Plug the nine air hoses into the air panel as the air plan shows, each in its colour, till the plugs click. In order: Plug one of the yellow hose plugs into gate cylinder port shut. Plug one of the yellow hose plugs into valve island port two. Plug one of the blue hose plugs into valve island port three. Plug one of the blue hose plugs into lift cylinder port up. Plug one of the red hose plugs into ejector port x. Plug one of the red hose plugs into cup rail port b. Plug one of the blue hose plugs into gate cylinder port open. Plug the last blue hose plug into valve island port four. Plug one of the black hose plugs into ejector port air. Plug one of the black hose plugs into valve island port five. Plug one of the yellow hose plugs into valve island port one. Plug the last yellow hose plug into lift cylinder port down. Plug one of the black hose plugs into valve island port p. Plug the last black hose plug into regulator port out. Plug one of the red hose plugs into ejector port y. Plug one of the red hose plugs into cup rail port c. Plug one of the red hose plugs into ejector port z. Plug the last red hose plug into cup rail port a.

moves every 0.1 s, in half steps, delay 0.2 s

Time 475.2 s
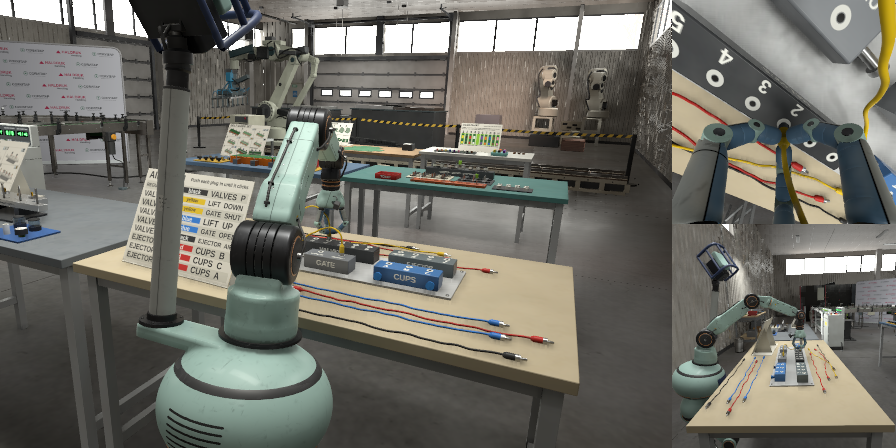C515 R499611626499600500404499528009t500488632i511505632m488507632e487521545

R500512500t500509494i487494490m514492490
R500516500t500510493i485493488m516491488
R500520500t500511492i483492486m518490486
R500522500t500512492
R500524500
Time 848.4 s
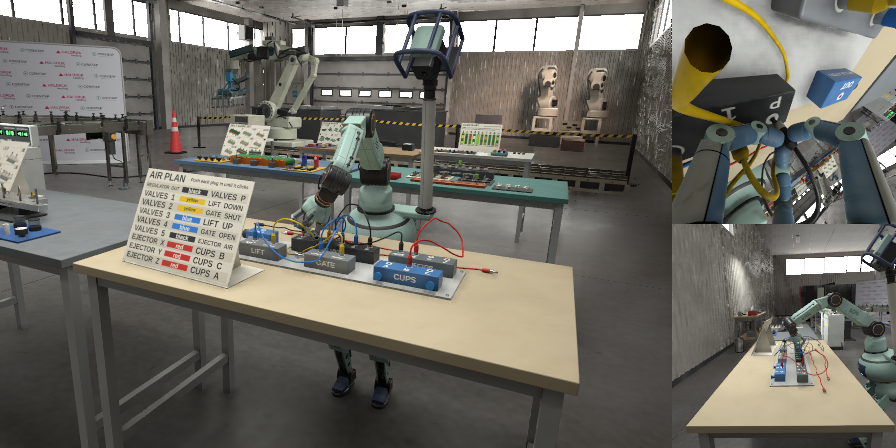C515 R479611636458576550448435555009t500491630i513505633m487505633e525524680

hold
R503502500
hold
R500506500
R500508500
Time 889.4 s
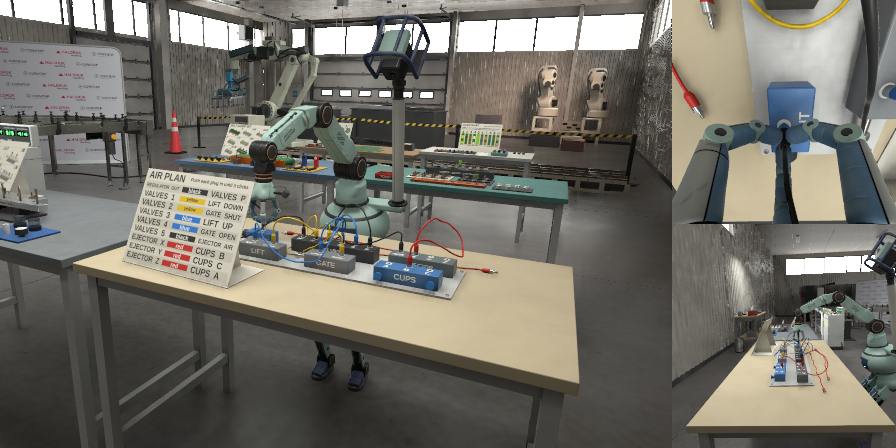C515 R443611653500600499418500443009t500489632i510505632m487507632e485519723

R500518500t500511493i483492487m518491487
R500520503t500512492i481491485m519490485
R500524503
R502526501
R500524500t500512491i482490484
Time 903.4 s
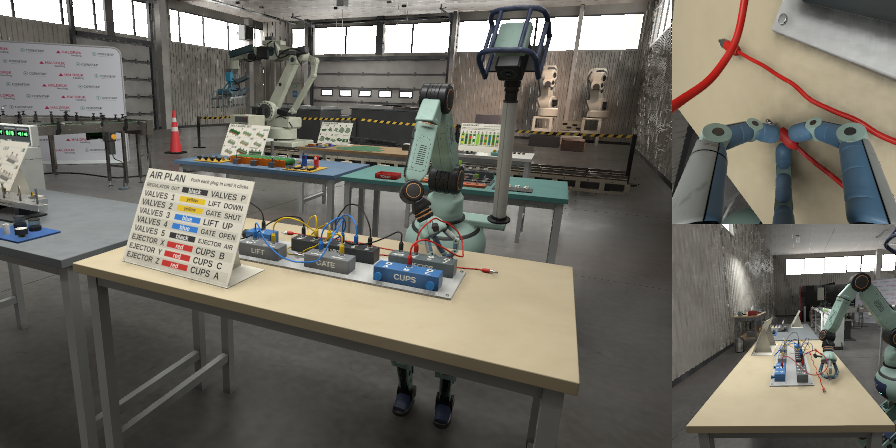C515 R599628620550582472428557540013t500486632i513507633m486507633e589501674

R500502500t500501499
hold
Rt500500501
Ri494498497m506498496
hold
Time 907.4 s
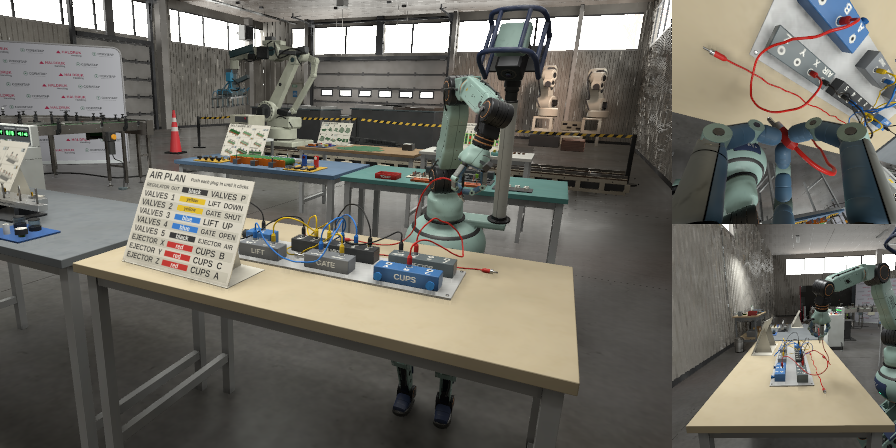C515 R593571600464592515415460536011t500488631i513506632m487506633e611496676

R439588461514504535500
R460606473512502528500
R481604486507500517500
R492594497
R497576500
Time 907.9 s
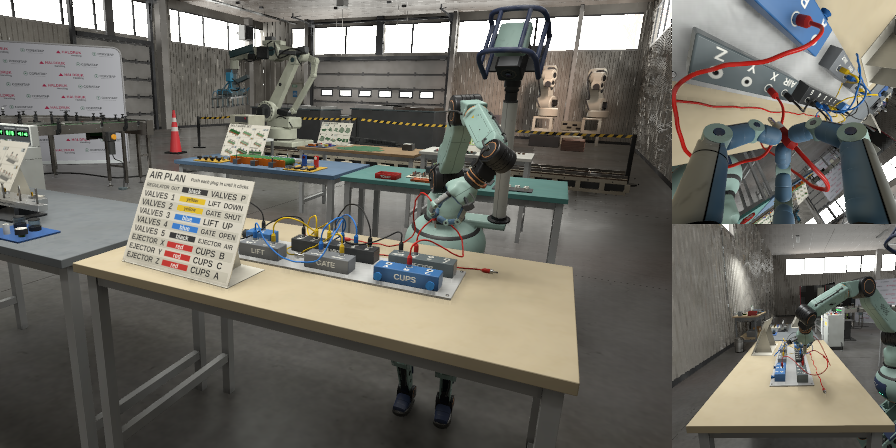C515 R578592591441576528431435532011t500488631i513506632m487506633e611512654

R499554502
R502528501
R502512501
Rt500499500
R500500500
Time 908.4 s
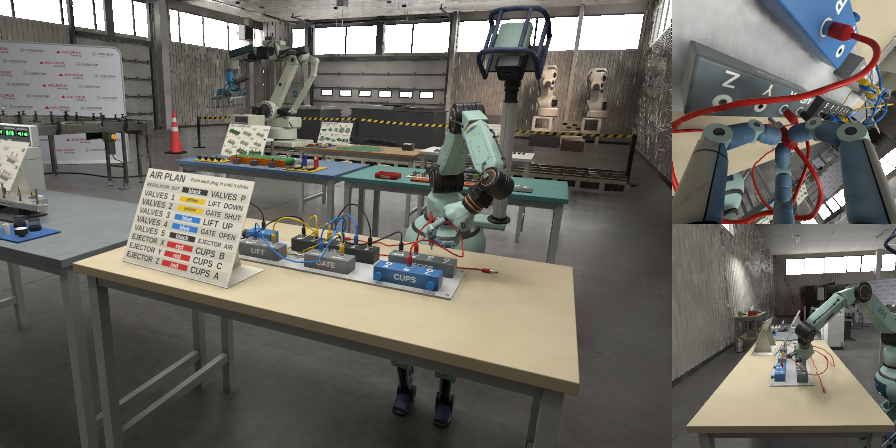C515 R578604591440575527432434532011t500488631i513506632m487506633e611516651

hold
hold
hold
R500502500
R500506500
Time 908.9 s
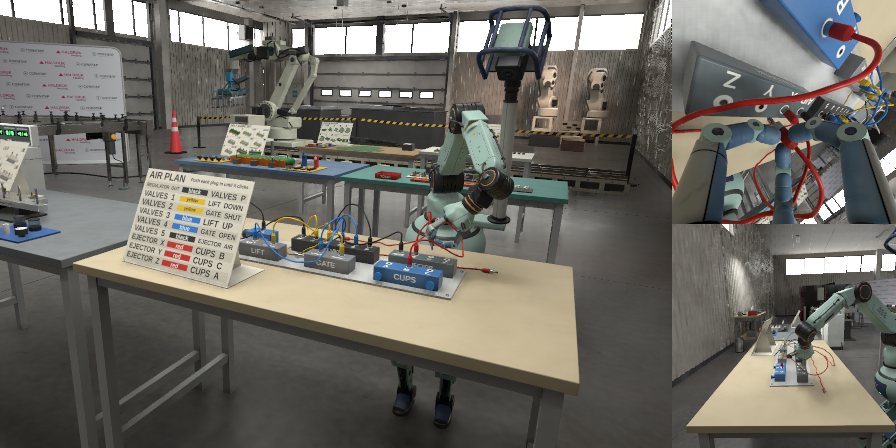C515 R578605591440575527432434532012t500487631i513506632m487506633e611516651

R498510499
R500512497
R501512498501500498500
R501510498
R498510499
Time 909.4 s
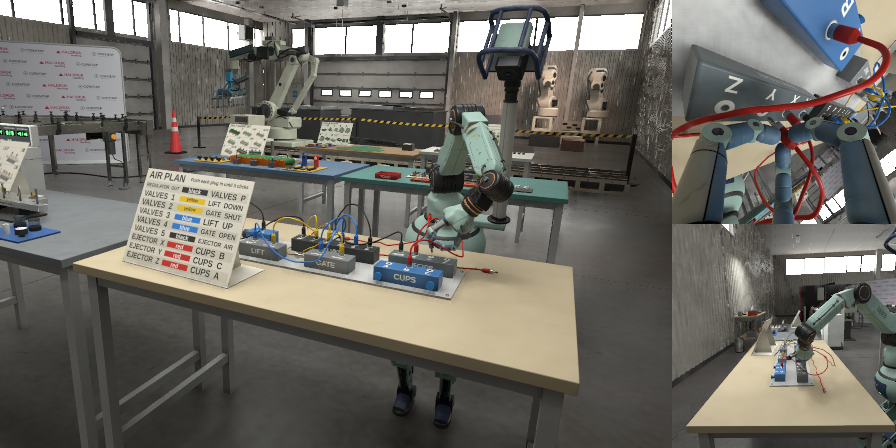C515 R578607591441576528431435532012t500487631i513506632m487506633e611517650

R498512499i491499494
R500510500t500504498i492496495m509496495
R500506500
R500504500
R500504500
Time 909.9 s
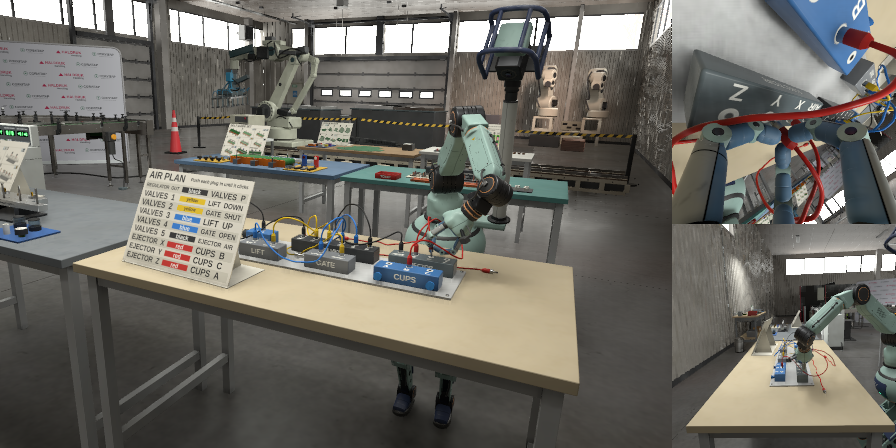C515 R578610591441576528431435531010t500489630i513506633m487505633e611519649

R500504500i491496495
R500500500
hold
hold
R500500500
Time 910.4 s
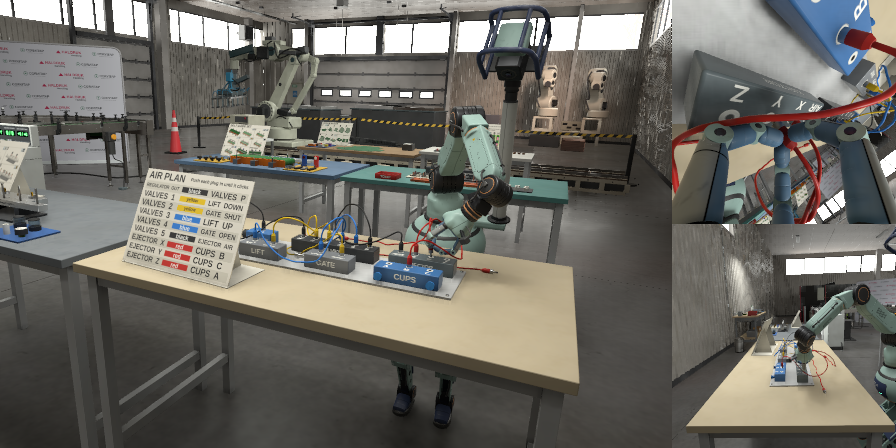C515 R578610591441576528431435531009t500490629i513506633m487505633e611519648

hold
Rt500502500
hold
R500496500
R500494500503500500500i491496494m510497494
R500496500507500497500
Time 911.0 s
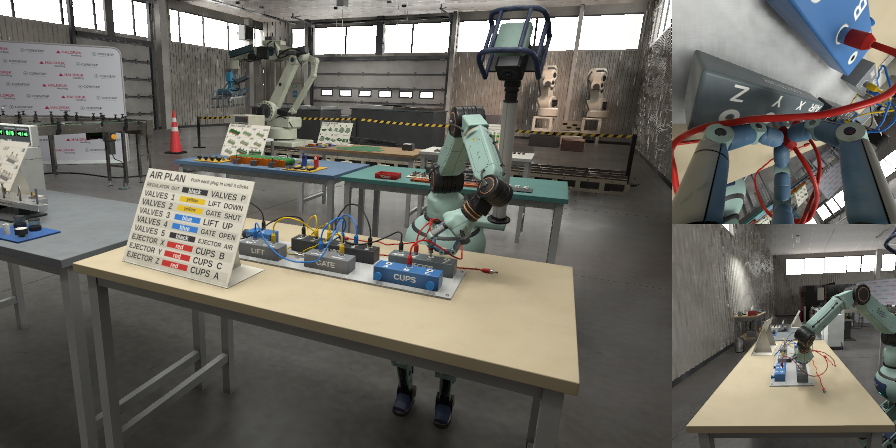C515 R578610591441576528431435531009t500490630i513506633m487504633e611519649

R500502500510500497500
R500504500
R500506500
R500506500
R500500500
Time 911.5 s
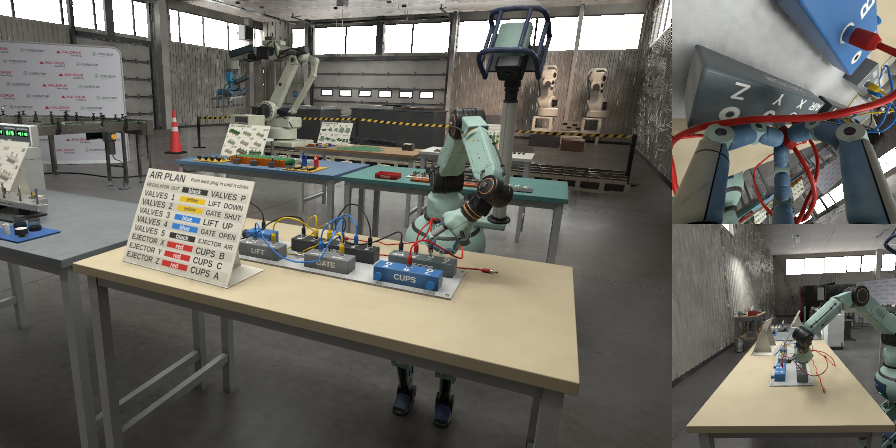C515 R578610591442575532430434528009t500490630i513506633m487504633e611520647

hold
hold
hold
hold
hold
hold
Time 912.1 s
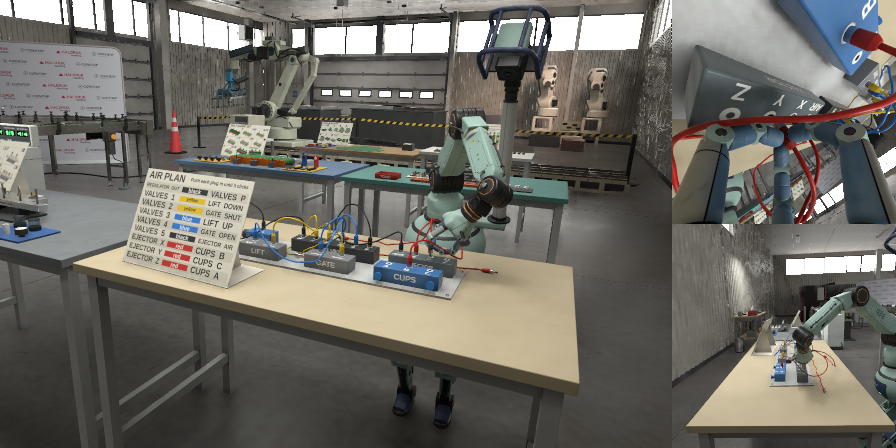C515 R578610591442575531430434528009t500491630i513506633m487504633e611520647

R500496500
R500492500
R504492498
R509496494
R510500493
R509502494
R505500496
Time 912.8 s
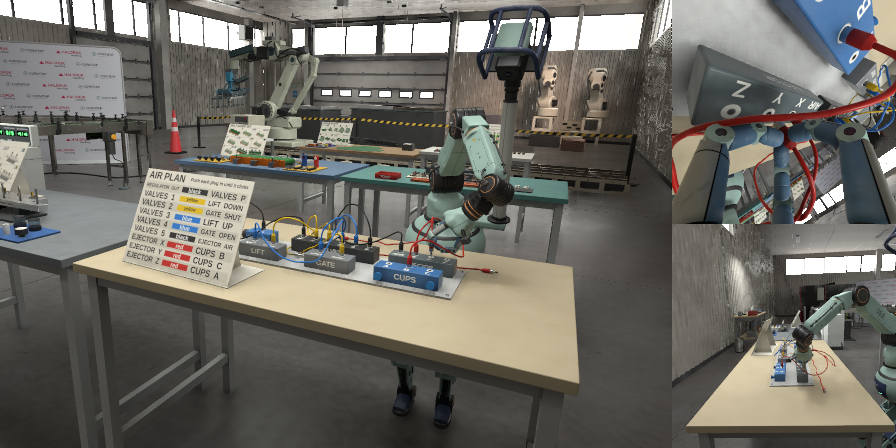C515 R579608590442575531430434528009t500491630i513506633m487504633e612521647

hold
R500500500
hold
hold
R499500502503500500500
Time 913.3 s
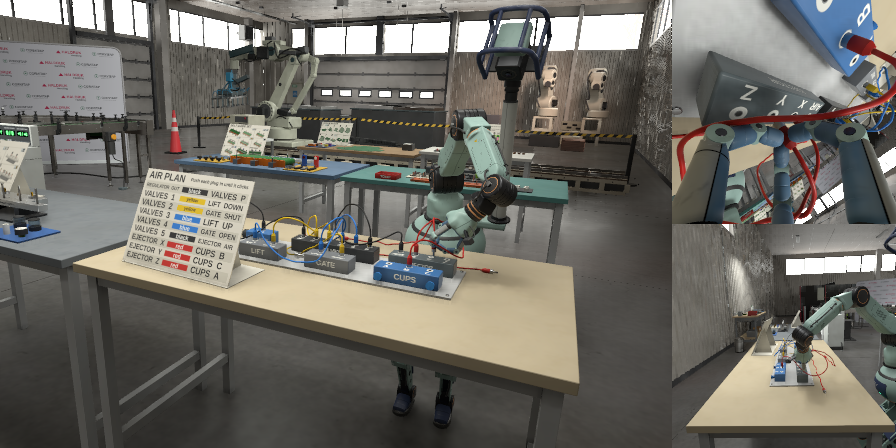C515 R580609590442575531430434528009t500491630i513506633m487504633e612521647

R496502502506498499500
R492504504508498496500
R491504506508498496500
R493504507508498496500
R496504505507498497500
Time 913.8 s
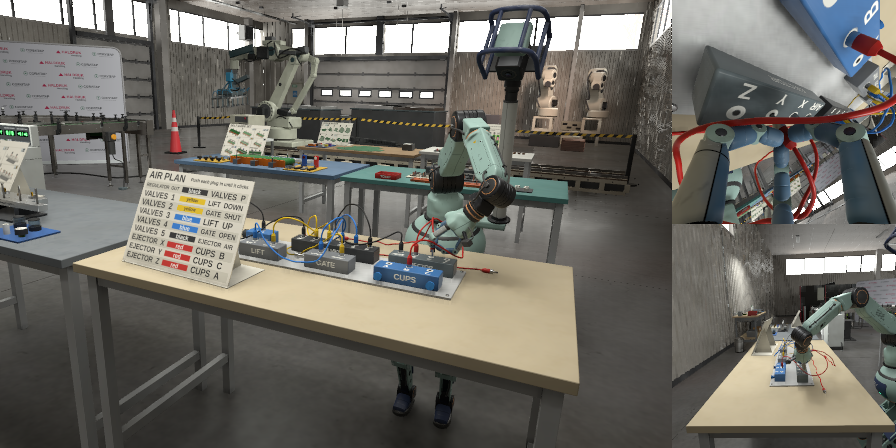C515 R579609590443575534428434524009t500491630i513506633m487504633e611522646

R499504502
R500504500
R500500500
hold
hold
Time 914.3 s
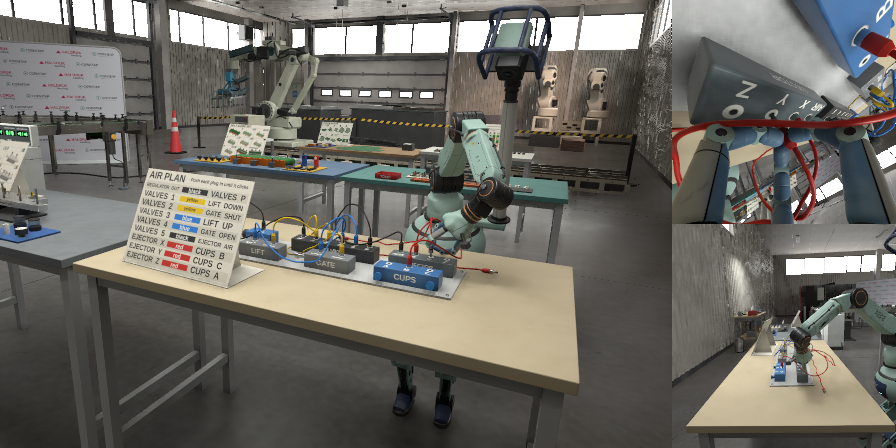C515 R578610591444574536427435521009t500491630i513506633m487504633e611523645

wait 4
R500502500
R500504500
R500506500
hold
hold
hold
R500500500
R500496500
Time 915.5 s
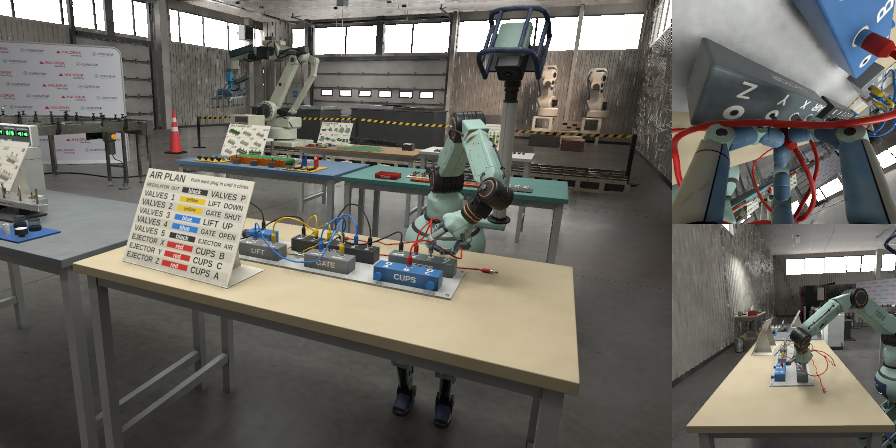C515 R578610591444574536427435521009t500491629i513507633m487504633e611523645

R500494500
R499496502
hold
R499502502
R500504500
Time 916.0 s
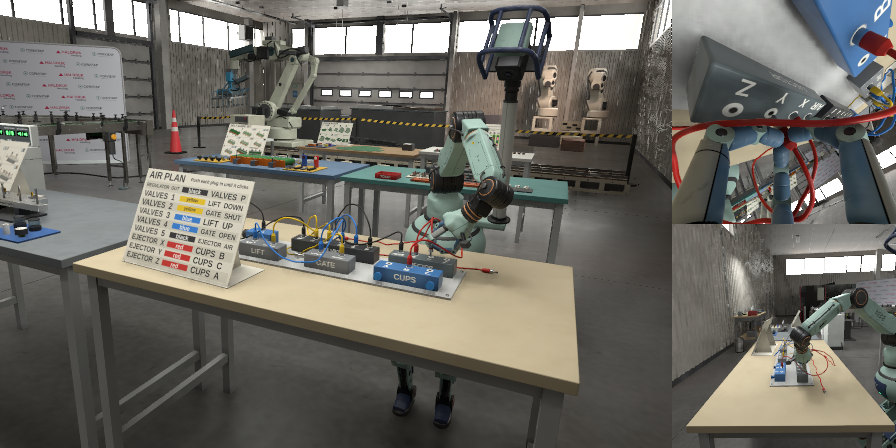C515 R578609591444574536427435521009t500491630i513506633m487504633e611522646

R500506500
R500506500
R500500500
hold
hold
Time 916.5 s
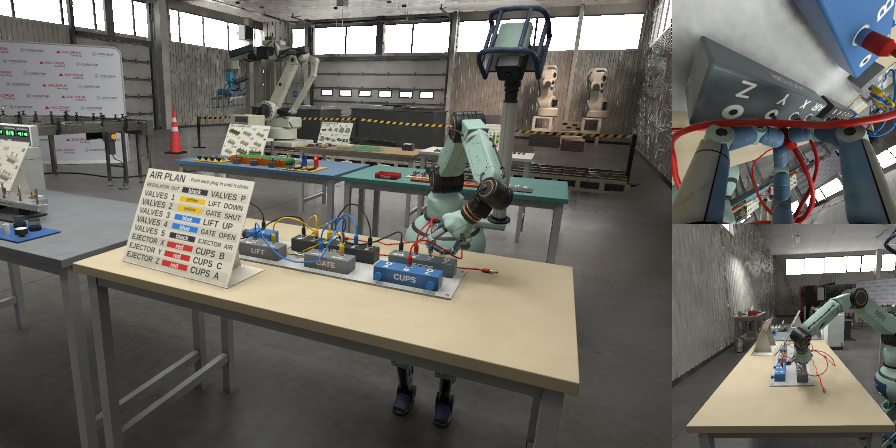C515 R578610591444574536427435521009t500491630i513507633m487504633e611523645

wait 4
R500502500
hold
R500504500
R500506500
hold
hold
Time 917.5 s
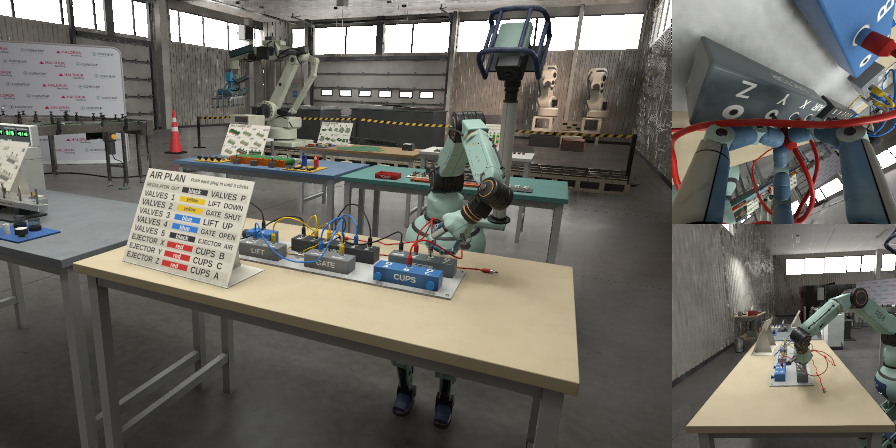C515 R578610591444574536428435521009t500491629i512507633m487504633e611523645

R500496500
R500486500
R500480500
R500482500
R500490500
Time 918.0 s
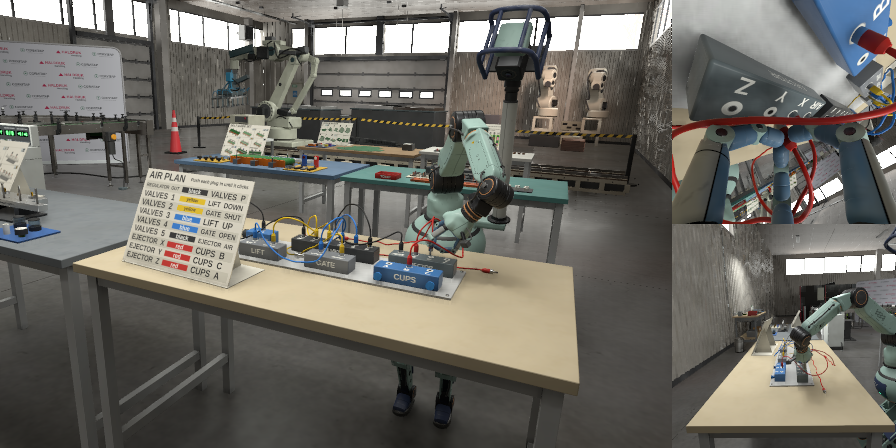C515 R578608591444574536427435521009t500491630i513506633m487504633e611522646

hold
hold
hold
hold
hold
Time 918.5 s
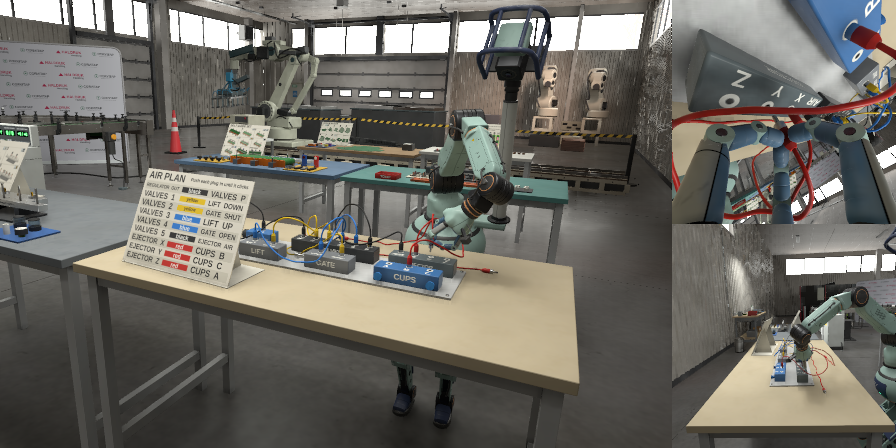C515 R578606591444574536427435521009t500491630i513506633m487504633e611521646

R504502498501498498500
R507506497501496498500
R508508496501496498500
R508506496501496498500
R508506496501496498500
R508508496503496500500
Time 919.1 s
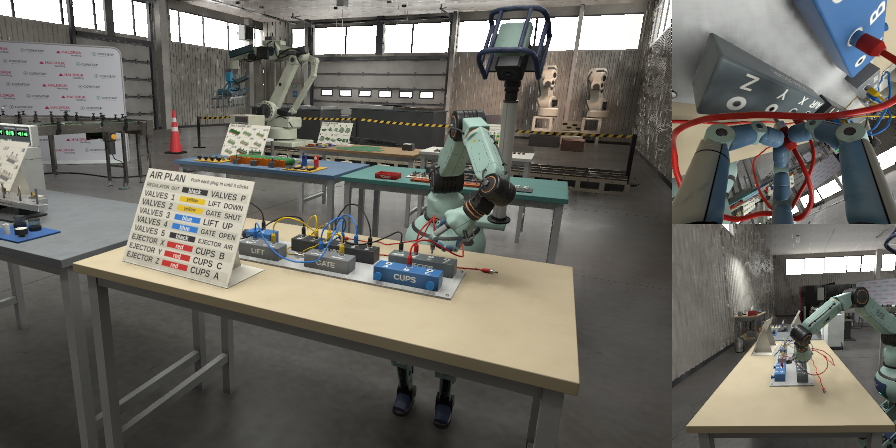C515 R580608591444575535426435519009t500491630i513506633m487504633e612522646

hold
R501500498500498500500
hold
hold
hold
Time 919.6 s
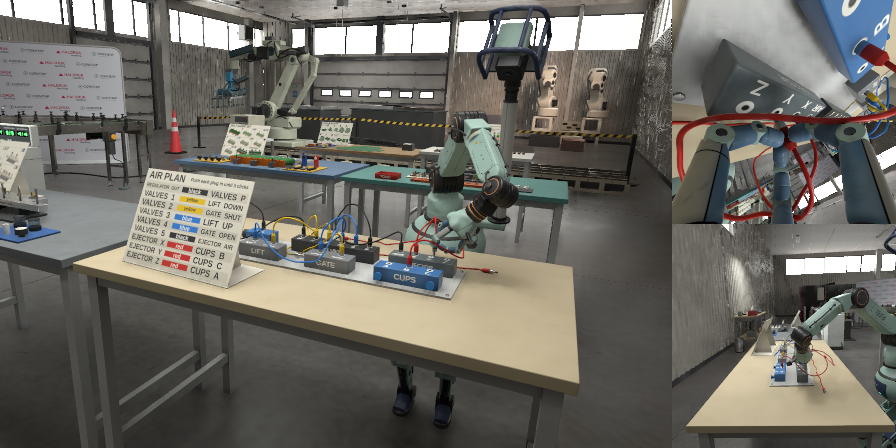C515 R581609590443574535425435516009t500491630i513506633m487504633e612522646

hold
R499502502
R495502504497498500500
R494502505496494502500
R494502505496494502500
R495504504494494501500
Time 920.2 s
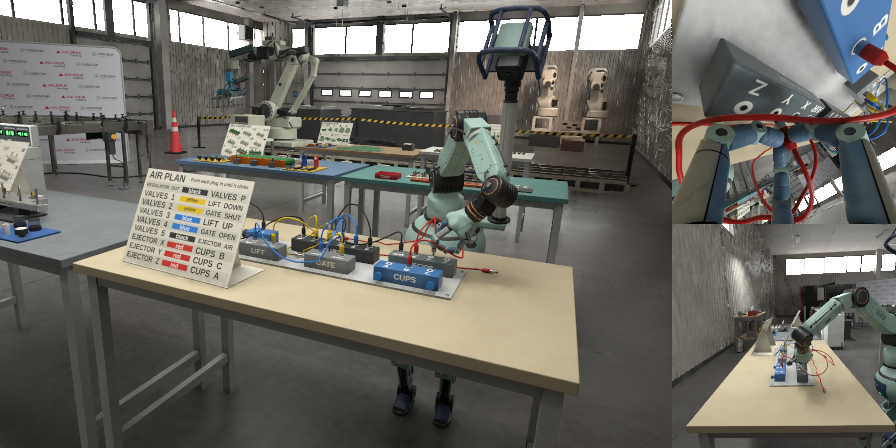C515 R580609590442575532426435516009t500491630i513506633m487504633e612521647

R493504503496494499500
R495504504497496500500
R497504500
R500504500
R500500500
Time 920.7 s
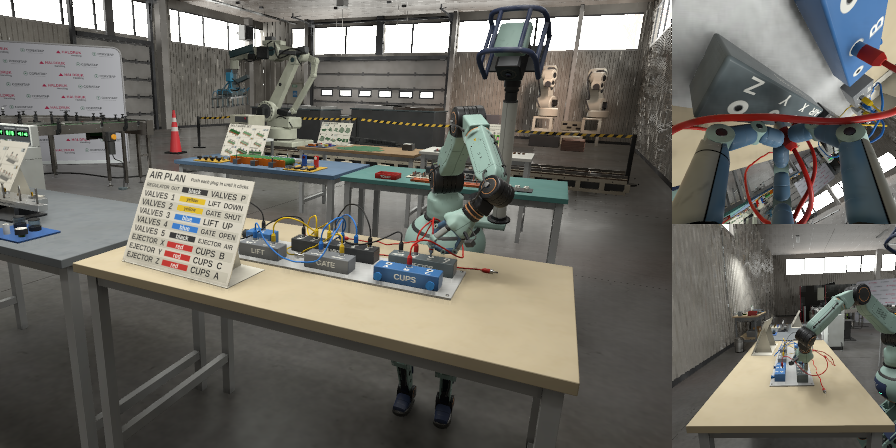C515 R579610591440575527425435515009t500491630i513506633m487504633e612519648

hold
hold
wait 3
R500496500
R500492500
R504492498
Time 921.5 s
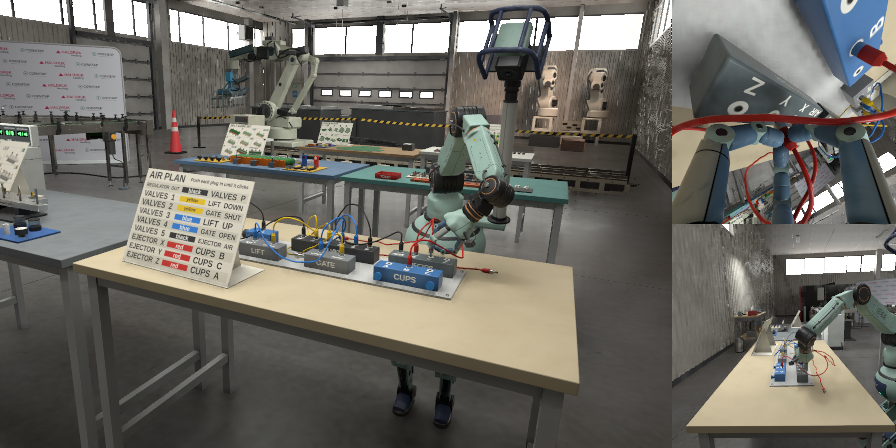C515 R579610591440575527425435515009t500491630i513506633m487504633e612518649

R510496497
R512500497
R510500497
R507500497
hold
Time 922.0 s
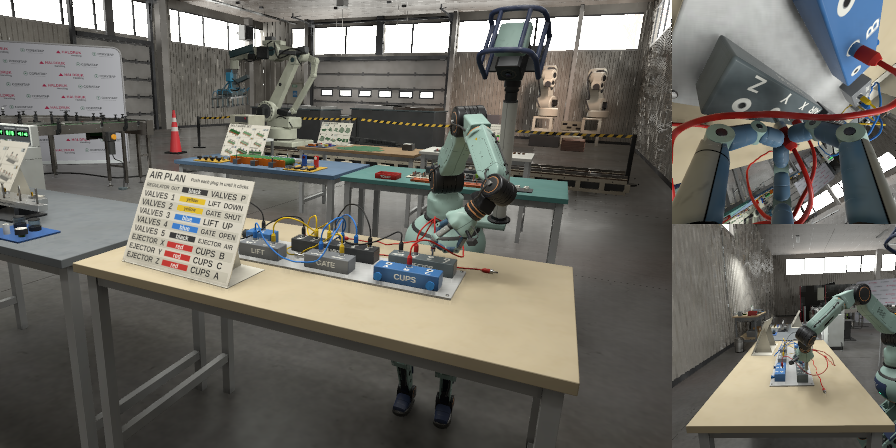C515 R581609590440575527425435515009t500491630i513506633m487504633e613519648

hold
hold
hold
R497502500498498499500
R493502503494496495500
R489502505490496493500
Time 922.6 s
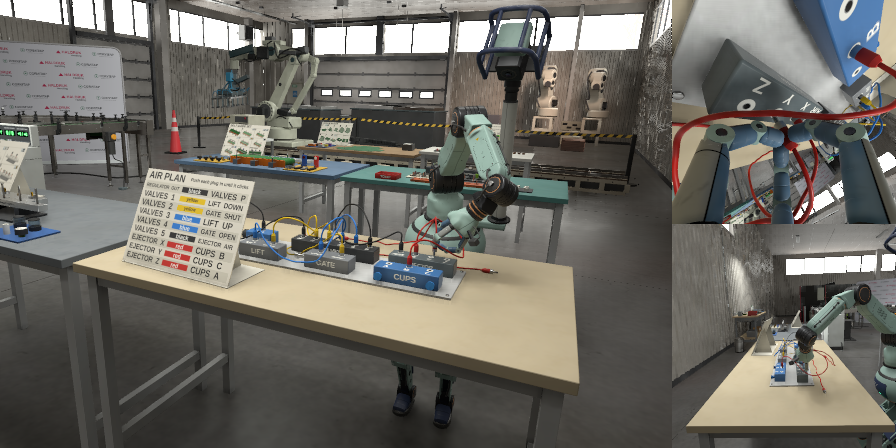C515 R581609590440575527425435515009t500491630i513506633m487504633e613518649

R489502505489496492500
R493504503490496493500
R496504502
R500504500
R500504500
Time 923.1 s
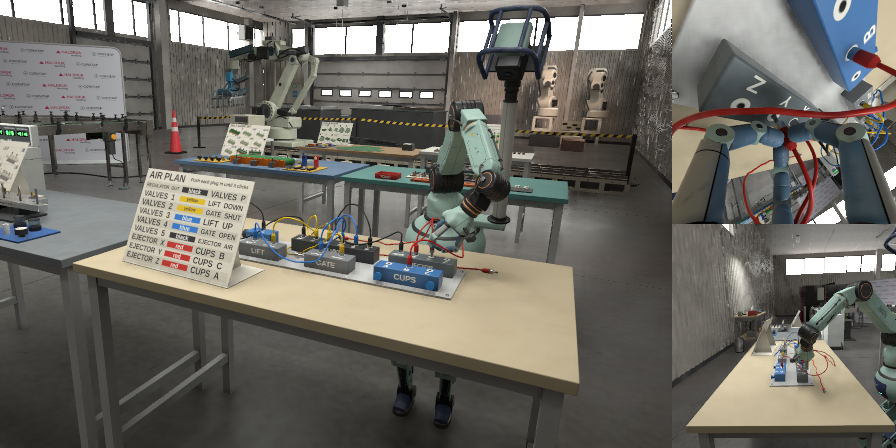C515 R579610591444581519421441517009t500491630i513506633m487504633e611514653

R500500500
hold
hold
hold
Rt500502499
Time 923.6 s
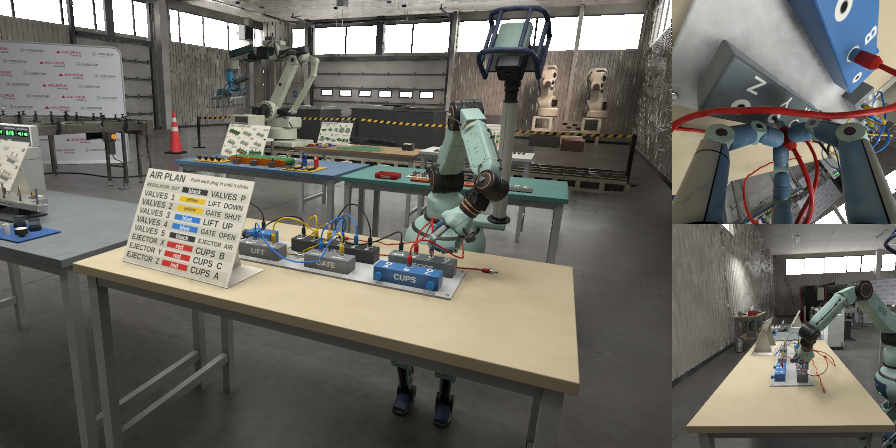C515 R579610591444581519421441517009t500491630i513506633m487504633e611514653

hold
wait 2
R500502500
R500504500
R500504500
hold
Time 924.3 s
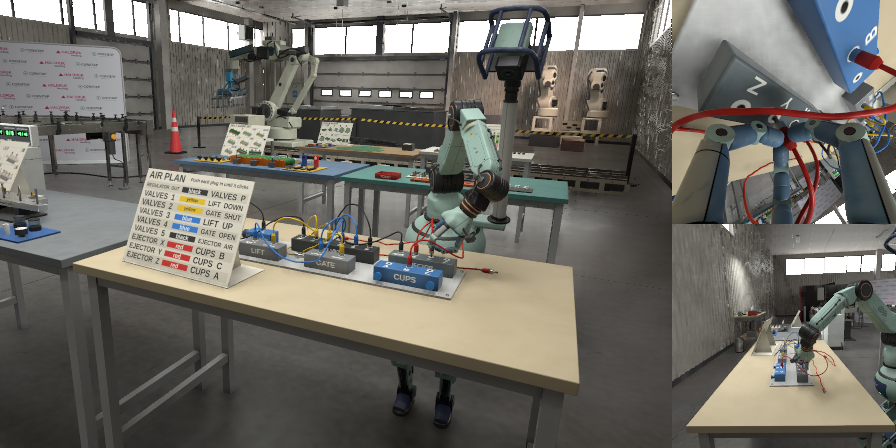C515 R579611591444581519421441517009t500491630i513506633m487504633e610514653

hold
hold
R501496498
R501494498
R500494500i490496494
R498498503
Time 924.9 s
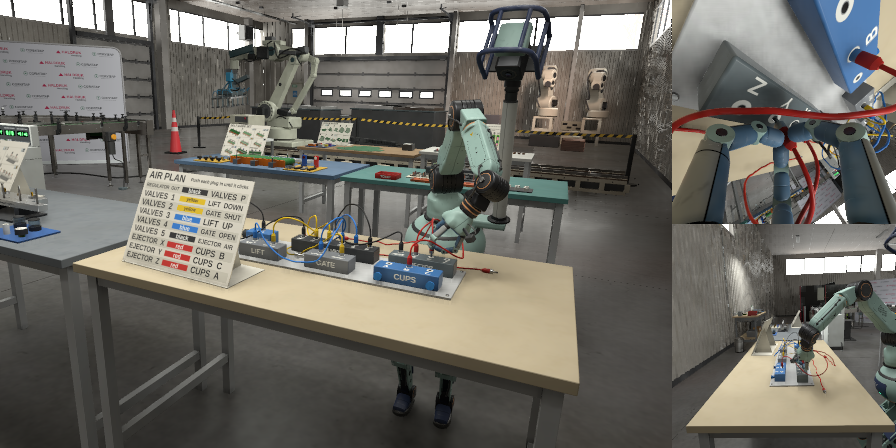C515 R579610591444581519421441517008t500491630i513506633m487504633e611514653

R498502503
R500504500
R501504498
R500504500
R500506500
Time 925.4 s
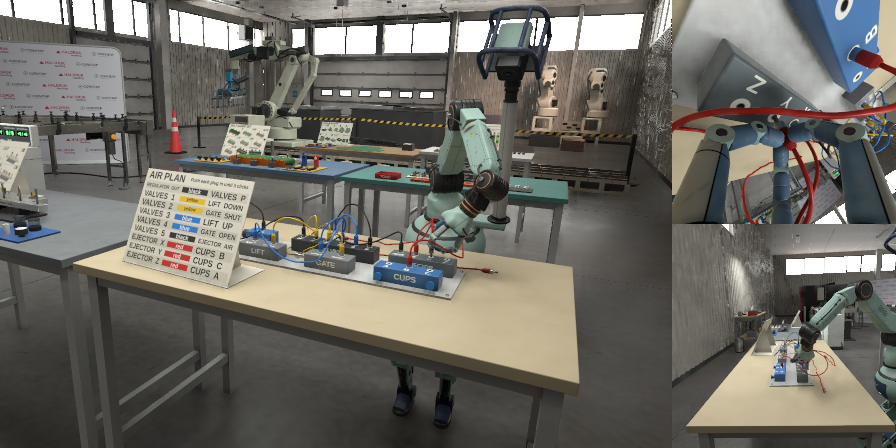C515 R579610591444581519421441517008t500491630i513506633m487504633e610514653

R498506499
R500498500t500501500
R500498500
hold
hold
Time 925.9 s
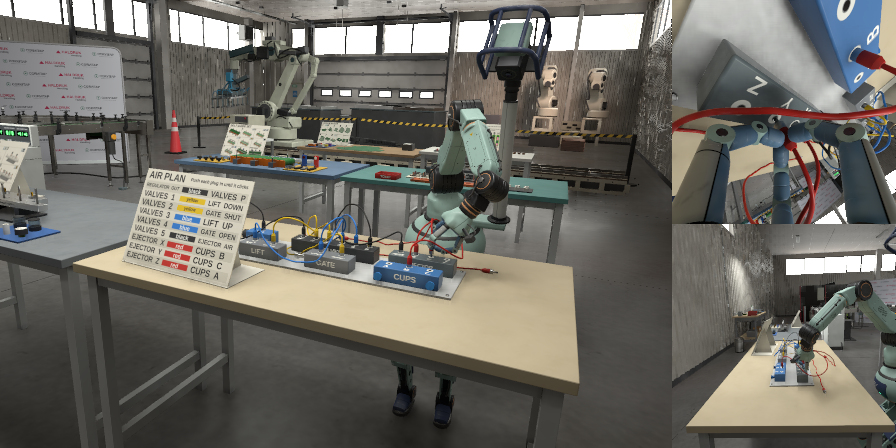C515 R579611591444581519421441517008t500491630i512506633m487504633e610514653

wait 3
R500504500
hold
R500504500
R498504499
hold
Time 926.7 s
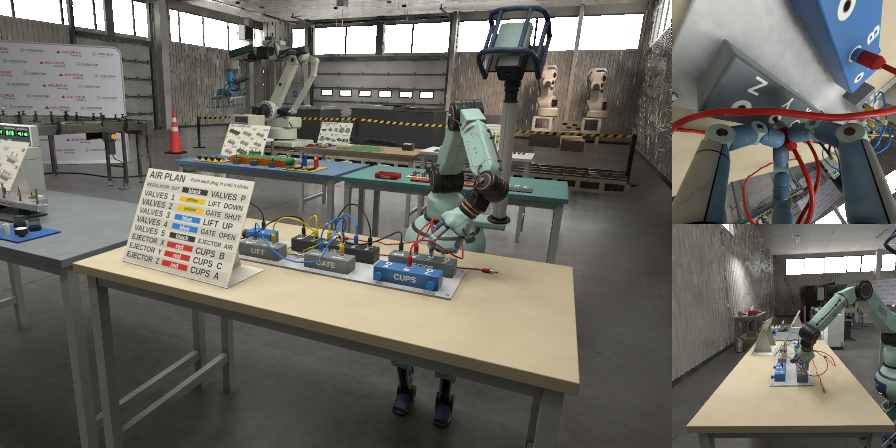C515 R579611591444581519421441517008t500491629i512507633m487504633e610514653

hold
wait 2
R500502500
R500498500
R500494500
R500494500
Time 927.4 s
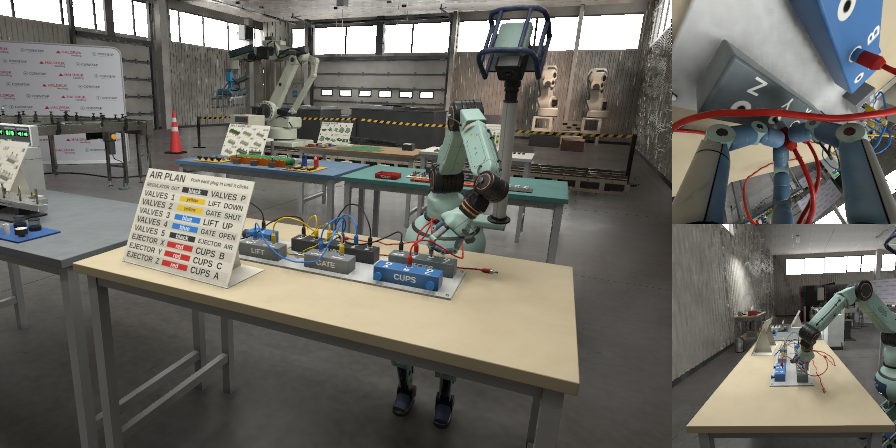C515 R579611591444581519421441517008t500491629i512507633m487504633e610514653

hold
R499502502
R499504502
R500504500
R500506500
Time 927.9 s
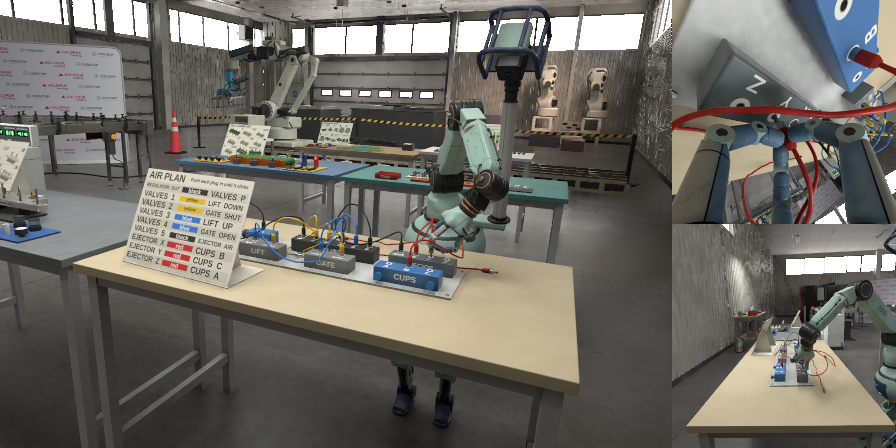C515 R579610591444581519421441517008t500491630i512507633m487504633e610513653

R500506500
R500498500m511499494
R500498500
hold
hold
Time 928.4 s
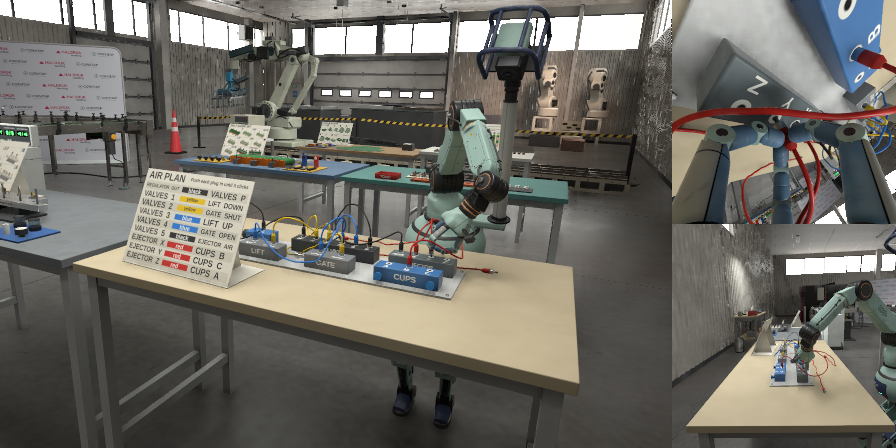C515 R579611591444581519421441517008t500491630i512507633m487504634e610514653

hold
hold
R500502500
R500504500
hold
R500504500
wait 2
R500494500
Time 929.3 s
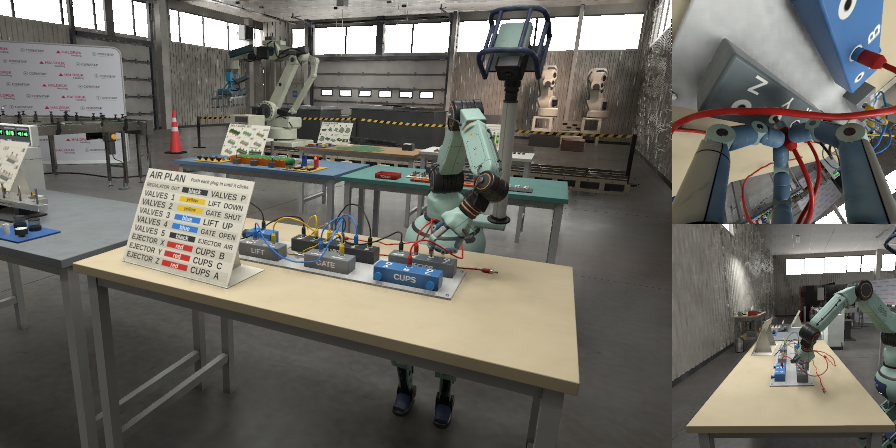C515 R579611591444581518421441517008t500492629i512507633m487504634e610514653

R500486500
R500482500
R500482500
hold
hold
hold
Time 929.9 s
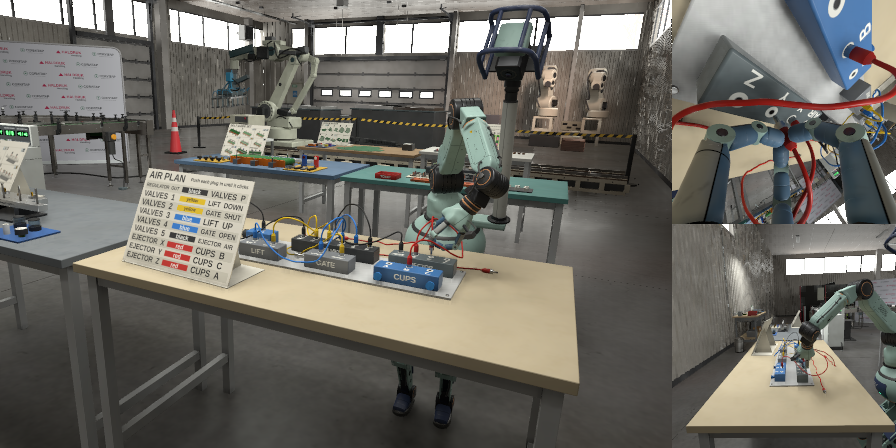C515 R579607591444581518421441517008t500491630i512507633m487504634e610512654

hold
R500500500502500501500
R500502500508500503500
R500506497513498502500
R500508497515498503500
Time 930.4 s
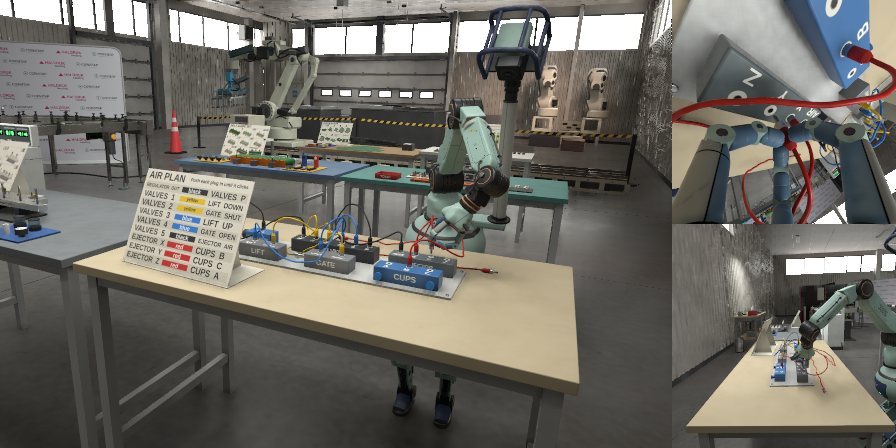C515 R579607591443580520421440516008t500491630i512507633m487504634e611513653

R500508497515498503500m512500493
R500506497515498503500
R500506497514498505500
R500506500509498504500m511498494
R500506500
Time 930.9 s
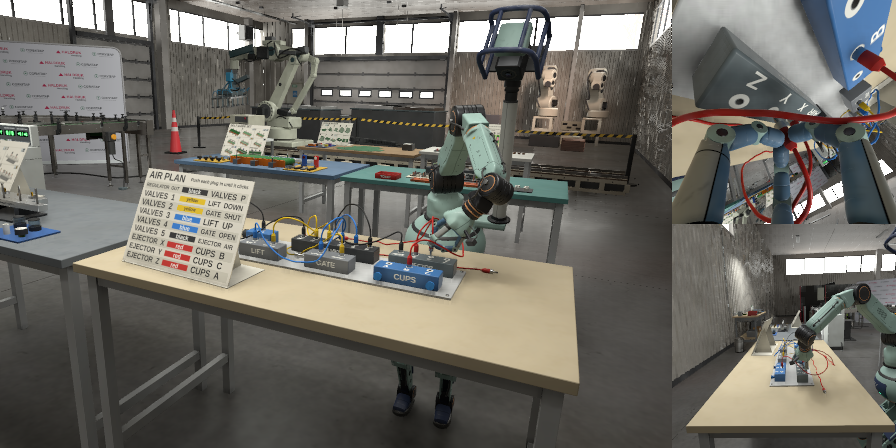C515 R579609591441575529423436506008t500491630i513507633m487504634e612520648

R500504500t500502500
R500504500
R500506500i490495494m511498493
R500500500
Rm511497493
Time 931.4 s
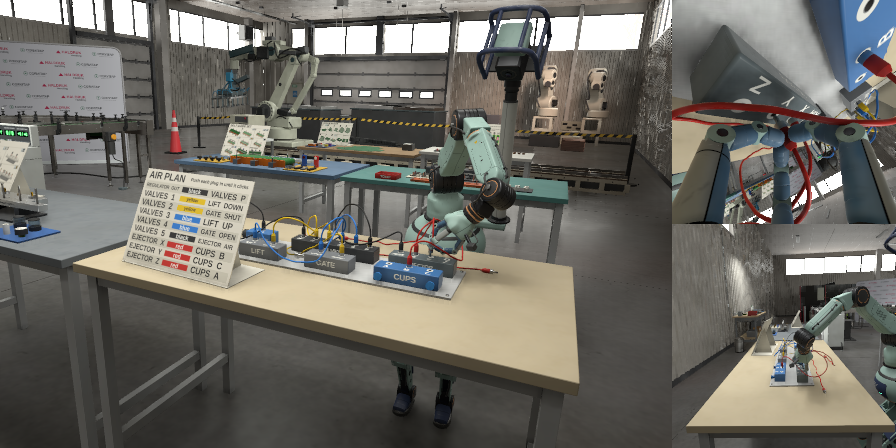C515 R579610591439573531424435504008t500492630i512507633m487504634e612521647

Rt500502499
hold
hold
hold
R500494500
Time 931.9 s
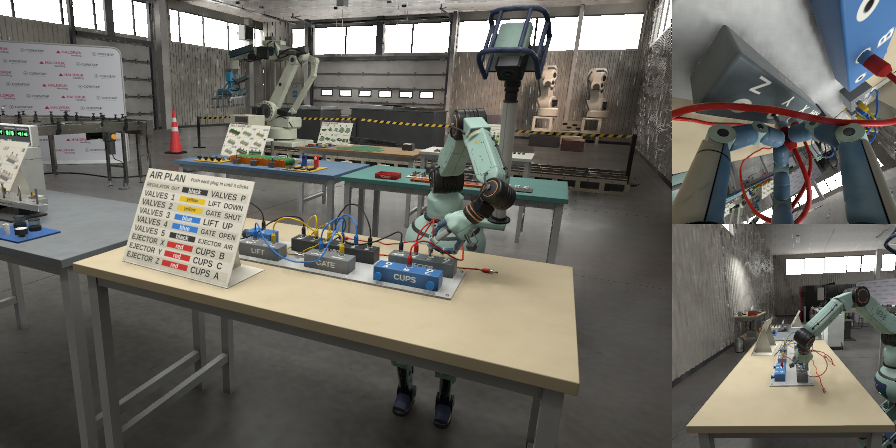C515 R579610591439573531424435504008t500492630i512507634m487504634e612521647

R500490500
R506492499
R510498497
R511500498
R511500498
hold
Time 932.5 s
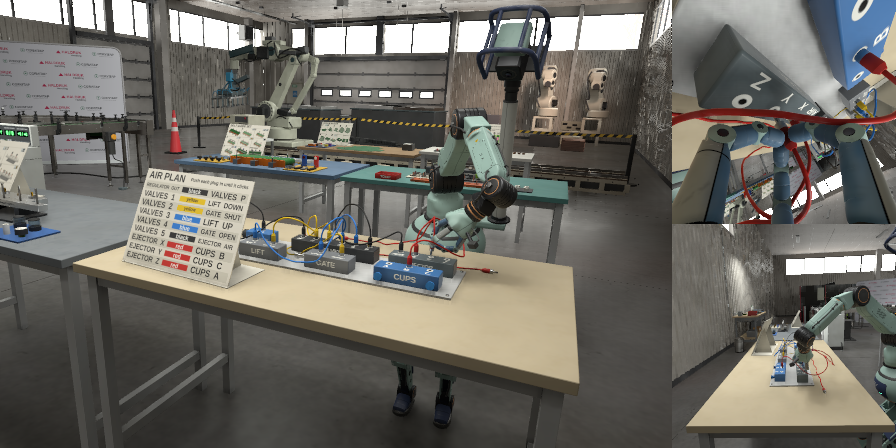C515 R580609591439573531424435504008t500492630i512507634m487504634e613520647

hold
hold
hold
hold
R497500500498496499500
